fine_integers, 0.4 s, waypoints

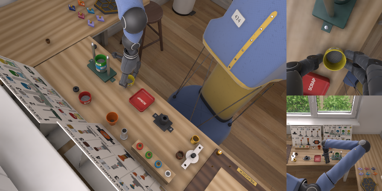R 591 -157 770, 0 0 -100, -79 -61 0, 49, tips 0 -37 177, 15 34 178, -15 35 178. Base. Camera 894 359 1621, -33 -41 -85, -87 48 11
59062,-15686,77002,28130,-13885,-16,4854,0,-3673,17675,1517,3373,17784,-1517,3488,17817,0,0,0

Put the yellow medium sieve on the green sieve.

59019,-15599,77909,28131,-13885,-20,3247,0,-2335,17372,1517,2458,17583,-1517,2486,17615,4,3,-1
